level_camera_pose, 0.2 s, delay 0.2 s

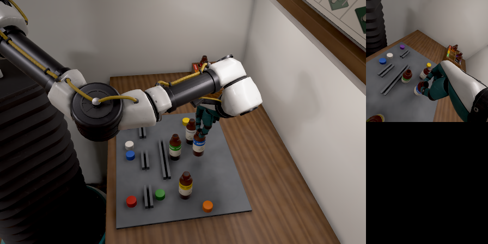R 68 597 627, -20 98 -5, -26 0 97, 6, tips 15 31 124, 16 60 126, 7 44 67, -10 40 59, -21 40 54. Base. Camera 735, 2 67 74, 100 -3 0
R517649407480598495474500597006t500500500i500500500m500500500r500500500l500500500 B500500500

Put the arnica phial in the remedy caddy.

R522640419479598502504499600000t501514496i502487495m500501496r500501498l500501498
